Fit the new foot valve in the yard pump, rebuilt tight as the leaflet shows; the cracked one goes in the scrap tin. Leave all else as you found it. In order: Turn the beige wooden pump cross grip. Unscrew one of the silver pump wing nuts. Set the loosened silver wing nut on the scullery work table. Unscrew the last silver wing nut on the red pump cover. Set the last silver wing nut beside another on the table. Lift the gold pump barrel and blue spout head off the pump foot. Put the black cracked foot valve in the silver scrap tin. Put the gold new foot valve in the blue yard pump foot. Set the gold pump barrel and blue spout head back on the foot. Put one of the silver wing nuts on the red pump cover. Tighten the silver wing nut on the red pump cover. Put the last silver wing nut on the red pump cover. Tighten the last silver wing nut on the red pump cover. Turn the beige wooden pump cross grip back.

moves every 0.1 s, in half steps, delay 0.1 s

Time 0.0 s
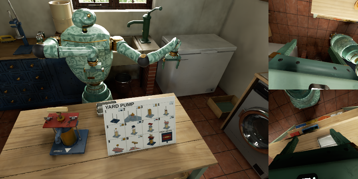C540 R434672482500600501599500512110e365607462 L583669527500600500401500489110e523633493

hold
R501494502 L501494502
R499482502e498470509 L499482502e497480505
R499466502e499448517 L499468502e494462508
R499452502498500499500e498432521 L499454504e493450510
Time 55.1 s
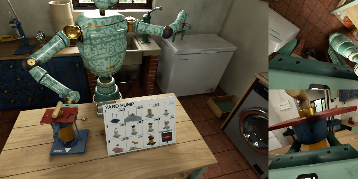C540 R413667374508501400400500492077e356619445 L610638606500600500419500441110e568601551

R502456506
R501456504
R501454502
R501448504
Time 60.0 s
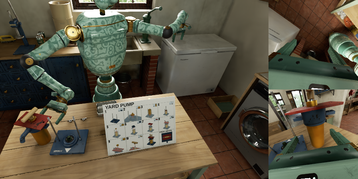C540 R381687396474524406403492525104e348620451 L610639607500600500419500441110e568601551

R558500506539502497460
R557500496538498495471
R559500489540496493500
R559502483539492491500
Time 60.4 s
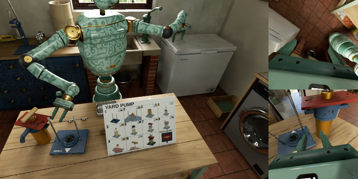C540 R393688396475549417403487522044e350617449 L610639607500600500419500441110e568601551

R558502479536488489500
R555502473534486488500
R554500470533482486500
R550502464531478485500
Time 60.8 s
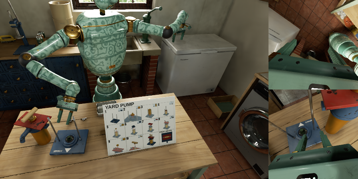C540 R403689391484568428401490512044e351615447 L610639607500600500419500441110e568601551

R545502462527476486500e507482490
R537506462522478489500
R525510464516482491500
R512508478509490495500
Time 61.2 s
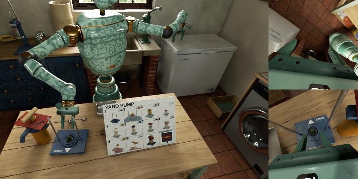C540 R412691383502581442400498494044e354612444 L610639607500600500419499441110e568601551

R504502493503496497500
hold
hold
R498500501
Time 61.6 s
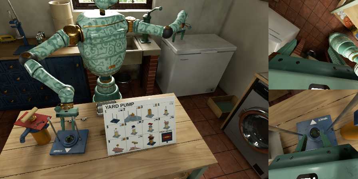C540 R413691382504582443400500492044e354612444 L610639607500600500419500441110e568601551

hold
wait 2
R499518488
R497536476
R497544474
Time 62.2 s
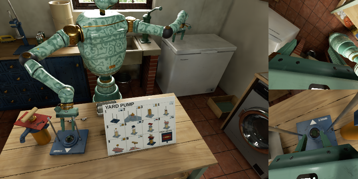C540 R413694380504582443400500492044e356614443 L610639607500600500419499441110e568601551

R498536480
R499528488
R500522494
R499512496
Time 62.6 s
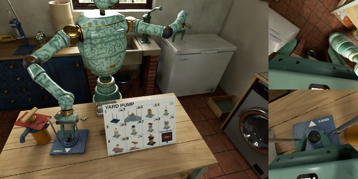C540 R413700376504582443400500492044e359617442 L610639607500600500419500441110e568601551

R499504498
hold
R500498500498500501460
R500498500498500501460
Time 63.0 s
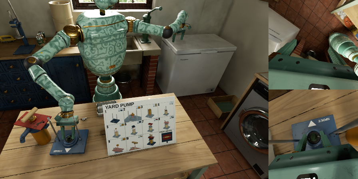C540 R412702376504582443400500492044e360618442 L610639607500600500419500441110e568601551

R501498502500500500461
hold
hold
hold
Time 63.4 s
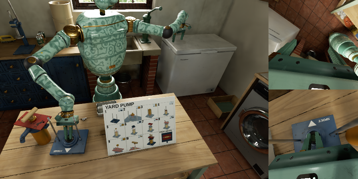C540 R413702376504582443400499492014e360618442 L610639607500600500419500441110e568601551

R499478504
R503458512
R520456538
R536470566500498500500
